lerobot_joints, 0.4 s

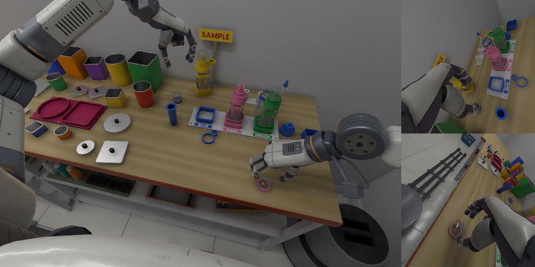R joints 88 60 -100 128 98 -47 -28, 378 -119 69, 0 0 -100, 2 100 0, 54, tips 15 13 124, 24 82 126, 6 81 125, -10 40 66, -21 39 60. L joints 85 48 -63 93 91 -77 -4, 594 194 249, 0 0 -100, -67 74 0, 52, tips 15 -13 124, 24 -80 125, 7 -80 125, -10 -41 65, -21 -39 59. Torso joints 646. Base. Camera 123 17 531, 60 14 -79, 23 -97 0
{"right_j1.pos": 88.0, "right_j2.pos": 60.1, "right_j3.pos": -100.3, "right_j4.pos": 127.8, "right_j5.pos": 98.4, "right_j6.pos": -47.1, "right_j7.pos": -28.2, "right_grip.pos": 56, "right_thumb_x.pos": 14.9, "right_thumb_y.pos": 12.9, "right_thumb_z.pos": 124.2, "right_index_x.pos": 23.6, "right_index_y.pos": 81.7, "right_index_z.pos": 125.8, "right_middle_x.pos": 6.0, "right_middle_y.pos": 81.4, "right_middle_z.pos": 125.1, "right_ring_x.pos": -9.6, "right_ring_y.pos": 40.1, "right_ring_z.pos": 66.4, "right_little_x.pos": -21.3, "right_little_y.pos": 39.2, "right_little_z.pos": 59.8, "left_j1.pos": 85.1, "left_j2.pos": 48.4, "left_j3.pos": -62.5, "left_j4.pos": 92.9, "left_j5.pos": 90.7, "left_j6.pos": -77.1, "left_j7.pos": -4.2, "left_grip.pos": 54, "left_thumb_x.pos": 14.7, "left_thumb_y.pos": -13.2, "left_thumb_z.pos": 124.2, "left_index_x.pos": 23.9, "left_index_y.pos": -80.2, "left_index_z.pos": 125.5, "left_middle_x.pos": 6.6, "left_middle_y.pos": -79.8, "left_middle_z.pos": 125.1, "left_ring_x.pos": -9.8, "left_ring_y.pos": -40.7, "left_ring_z.pos": 65.4, "left_little_x.pos": -21.2, "left_little_y.pos": -38.8, "left_little_z.pos": 59.3, "t1.pos": 645.8, "forward.pos": 0.0, "left.pos": 0.0, "turn_left.pos": 0.0}

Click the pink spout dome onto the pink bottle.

{"right_j1.pos": 88.0, "right_j2.pos": 60.1, "right_j3.pos": -100.3, "right_j4.pos": 127.7, "right_j5.pos": 98.4, "right_j6.pos": -47.1, "right_j7.pos": -28.3, "right_grip.pos": 56, "right_thumb_x.pos": 15.1, "right_thumb_y.pos": 12.7, "right_thumb_z.pos": 124.2, "right_index_x.pos": 23.6, "right_index_y.pos": 81.5, "right_index_z.pos": 125.8, "right_middle_x.pos": 5.9, "right_middle_y.pos": 81.4, "right_middle_z.pos": 125.0, "right_ring_x.pos": -9.7, "right_ring_y.pos": 40.1, "right_ring_z.pos": 65.8, "right_little_x.pos": -21.1, "right_little_y.pos": 39.1, "right_little_z.pos": 59.3, "left_j1.pos": 84.5, "left_j2.pos": 56.8, "left_j3.pos": -63.1, "left_j4.pos": 98.1, "left_j5.pos": 89.4, "left_j6.pos": -75.3, "left_j7.pos": 0.4, "left_grip.pos": 54, "left_thumb_x.pos": 14.8, "left_thumb_y.pos": -13.3, "left_thumb_z.pos": 124.2, "left_index_x.pos": 23.8, "left_index_y.pos": -80.9, "left_index_z.pos": 125.4, "left_middle_x.pos": 6.6, "left_middle_y.pos": -79.9, "left_middle_z.pos": 125.2, "left_ring_x.pos": -9.8, "left_ring_y.pos": -39.9, "left_ring_z.pos": 65.7, "left_little_x.pos": -21.6, "left_little_y.pos": -38.9, "left_little_z.pos": 58.9, "t1.pos": 645.8, "forward.pos": 0.0, "left.pos": 0.0, "turn_left.pos": 0.0}
